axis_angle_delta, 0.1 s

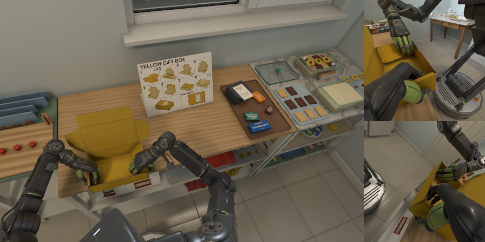R 424 -96 40, 0 5 -100, -8 100 5, 58, tips 15 18 124, 21 91 125, 4 90 125, -13 85 122, -27 72 109. L 431 138 37, -56 2 -83, 13 99 -7, 3, tips 16 -37 125, 24 -56 126, 3 -55 125, -12 -53 121, -27 -53 110. Base. Camera 41 -79 980, 53 -24 -82, -32 -95 7

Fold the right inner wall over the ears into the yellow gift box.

right position: 0.1 -0.3 -0.4; rotation: -1.00 0.01 0.00 1.1; gripper: 4.9; thumb: 0.0 0.5 -0.1; index: 0.0 -0.7 0.1; middle: 0.0 -0.2 0.0; ring: 0.0 -0.1 0.0; little: 0.0 1.4 0.0
left position: -0.4 0.1 -0.7; rotation: 0.15 0.99 0.07 4.6; gripper: 0.0; thumb: 0.3 -3.2 -1.5; index: -0.4 1.9 -0.9; middle: 0.1 0.5 -0.2; ring: 0.0 0.3 -0.1; little: 0.0 -0.1 0.0
base: 0.0 0.0 0.0
